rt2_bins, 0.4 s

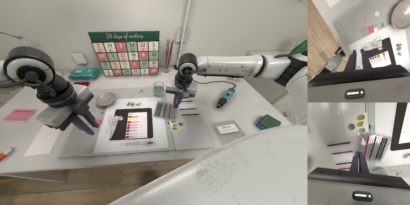R 434 -284 41, 10 -7 -99, 58 81 0, 4. L 404 118 118, 0 0 -100, 81 -59 0, 20. Base. Head -22 49. Camera 142 -30 482, 61 -25 -75, -38 -92 0

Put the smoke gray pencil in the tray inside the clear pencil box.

0 129 128 120 128 128 128 217 128 128 128 128 128 128 216 128 128 128 128 128
